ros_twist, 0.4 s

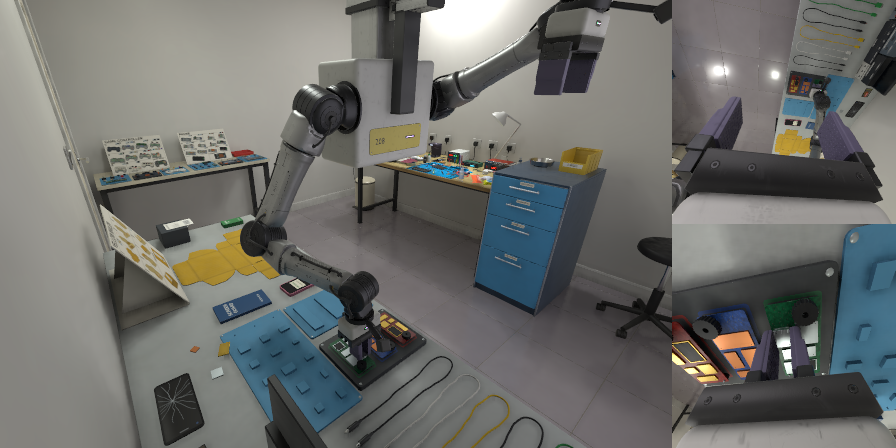R 291 -305 837, 3 1 -100, 2 -100 -1, 17. L 508 -52 1435, 0 0 -100, 0 -100 0, 94. Base. Camera 752 -704 1449, -74 54 -40, 59 80 -2

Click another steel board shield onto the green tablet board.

right_twist: {linear: {x: 0.000, y: 0.000, z: 0.000}, angular: {x: 0.00, y: 0.00, z: 0.00}}
right_gripper: {position: 0.032}
left_twist: {linear: {x: 0.000, y: 0.000, z: 0.000}, angular: {x: 0.00, y: 0.00, z: 0.00}}
left_gripper: {position: 0.094}
cmd_vel: {linear: {x: 0.000, y: 0.000}, angular: {z: 0.000}}
